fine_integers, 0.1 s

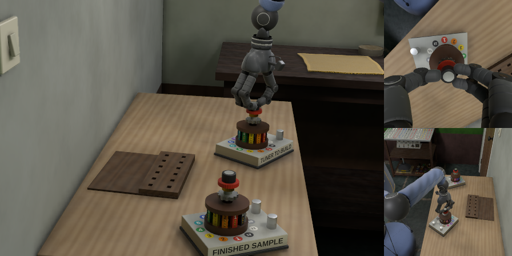R 647 -194 153, 4 3 -100, 73 68 5, 20, tips 0 -23 156, 15 20 159, -15 19 159. Base. Camera 789 1602 718, 2 -94 -33, -100 -3 4
64675,-19417,15308,12393,28541,688,2023,0,-2322,15641,1517,1960,15903,-1517,1941,15896,0,0,0

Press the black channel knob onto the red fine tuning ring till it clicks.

64625,-19443,15330,12389,28545,677,527,0,-357,14655,1517,195,15051,-1517,267,15092,-4,-11,-4
